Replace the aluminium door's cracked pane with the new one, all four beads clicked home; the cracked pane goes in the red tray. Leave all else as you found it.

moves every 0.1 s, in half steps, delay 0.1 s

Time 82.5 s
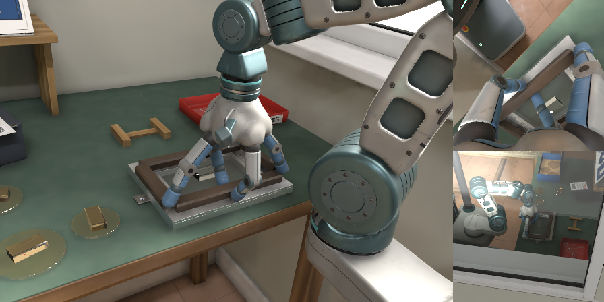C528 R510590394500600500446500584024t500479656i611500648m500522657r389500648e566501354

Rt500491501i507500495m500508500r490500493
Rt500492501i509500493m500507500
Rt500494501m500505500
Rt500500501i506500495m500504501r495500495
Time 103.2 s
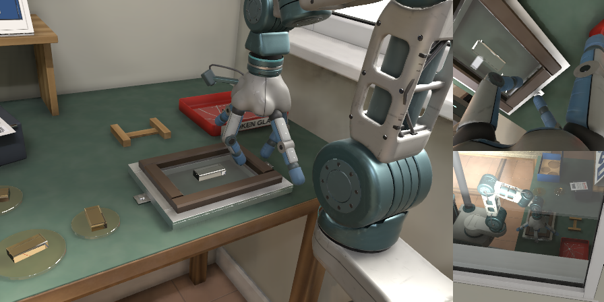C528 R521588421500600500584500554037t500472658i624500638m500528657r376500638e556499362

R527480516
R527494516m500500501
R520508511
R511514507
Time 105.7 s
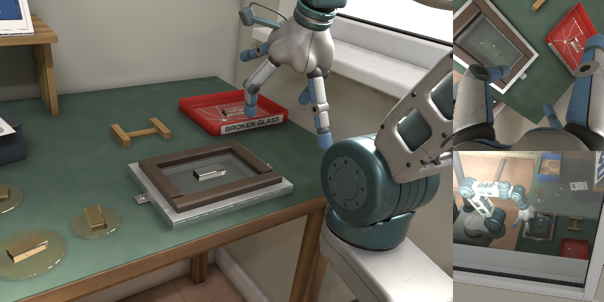C528 R531561421486595528584496553100t500440658i624500638m500560657r376500638e572507338

R525462478497500496500
R520478485
R509490493
hold
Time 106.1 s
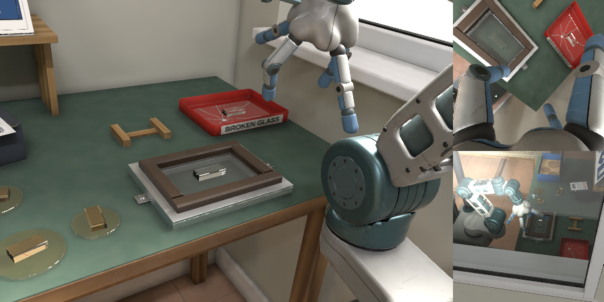C528 R536552416488595528584495553100t500440658i624500638m500560657r376500638e573510334

hold
hold
hold
hold
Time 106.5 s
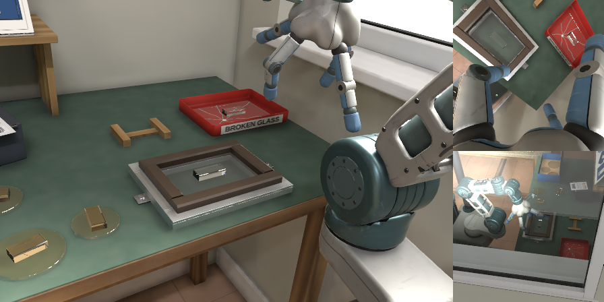C528 R537552416489595528584495553100t500440658i624500638m500560657r376500638e572510334

hold
hold
hold
hold
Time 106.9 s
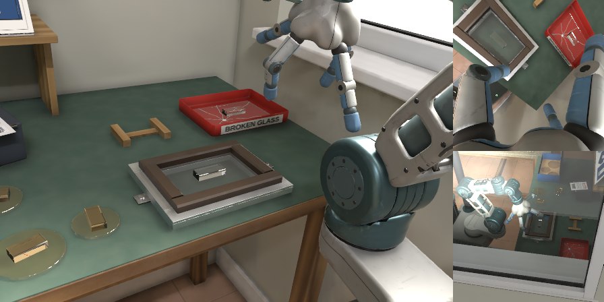C528 R537552416489595528584495553100t500440658i624500638m500560657r376500638e572510334

hold
hold
hold
hold
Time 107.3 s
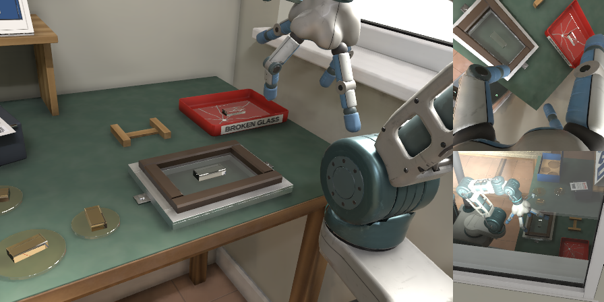C528 R537552416489595528584495553100t500440658i624500638m500560657r376500638e572510334

done
